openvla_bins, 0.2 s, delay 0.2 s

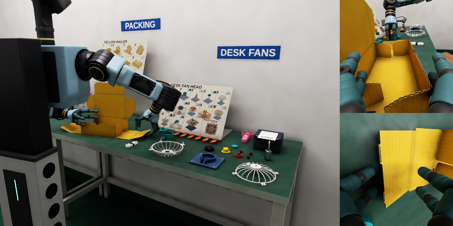R -144 100 1359, -45 82 35, -84 -52 13, 65, tips 19 -40 125, 19 40 125, -19 41 124, -19 -41 125. L -460 28 1411, 95 16 -26, -30 31 -90, 112, tips 19 66 131, 19 -66 131, -19 -62 133, -19 66 131. Base. Camera 455, 0 -97 -24

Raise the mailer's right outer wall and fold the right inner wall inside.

128 128 128 128 128 128 147 128 128 128 128 128 128 128 128 128 128 128 128 128 128 128 128 128 128 255 128 128 128 128 128 128 128 126 128 128 128 128 128 128 128
